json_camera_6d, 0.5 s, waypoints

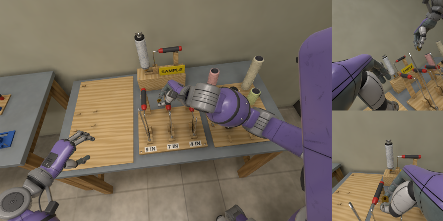R -21 -37 650, -57 46 69, -2 -84 54, 3, tips 15 34 124, 16 58 126, 7 45 63, -10 43 56. L -266 129 591, 36 1 93, -17 98 6, 51, tips 15 -14 124, 24 -80 125, 6 -79 125, -10 -40 66. Base. Camera 861, -6 -54 -84
{"right": {"position": [-0.021, -0.037, 0.650], "rotation": [-0.823, -0.288, -0.489, -0.025, -0.843, 0.538], "gripper": 0.003, "thumb": [0.015, 0.034, 0.124], "index": [0.016, 0.058, 0.126], "middle": [0.007, 0.045, 0.063], "ring": [-0.010, 0.043, 0.056]}, "left": {"position": [-0.266, 0.129, 0.591], "rotation": [0.919, 0.177, -0.353, -0.168, 0.984, 0.056], "gripper": 0.051, "thumb": [0.015, -0.014, 0.124], "index": [0.024, -0.080, 0.125], "middle": [0.006, -0.079, 0.125], "ring": [-0.010, -0.040, 0.066]}, "base": [0.000, 0.000, 0.000]}

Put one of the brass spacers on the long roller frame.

{"right": {"position": [-0.100, -0.028, 0.614], "rotation": [-0.817, -0.245, -0.522, -0.097, -0.834, 0.543], "gripper": 0.000, "thumb": [0.017, 0.045, 0.121], "index": [0.018, 0.046, 0.121], "middle": [0.007, 0.045, 0.063], "ring": [-0.010, 0.042, 0.056]}, "left": {"position": [-0.266, 0.128, 0.590], "rotation": [0.919, 0.175, -0.354, -0.168, 0.984, 0.052], "gripper": 0.051, "thumb": [0.015, -0.014, 0.124], "index": [0.024, -0.080, 0.125], "middle": [0.006, -0.079, 0.125], "ring": [-0.010, -0.040, 0.066]}, "base": [0.000, 0.001, -0.001]}
